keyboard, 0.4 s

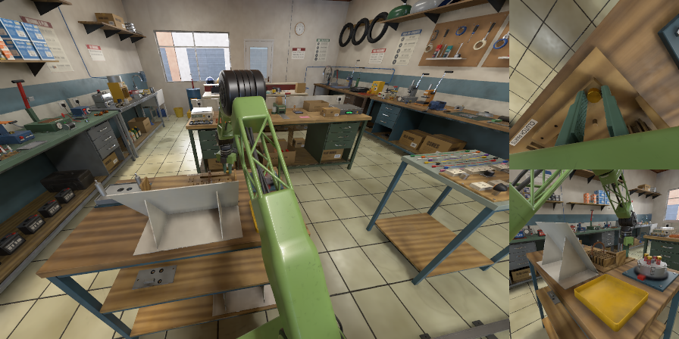R -171 599 904, 0 100 0, 93 0 -36, 25. Base. Head -22 32. Camera 623, 0 54 84, 100 0 0

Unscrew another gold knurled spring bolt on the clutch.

> r6 e1 z9
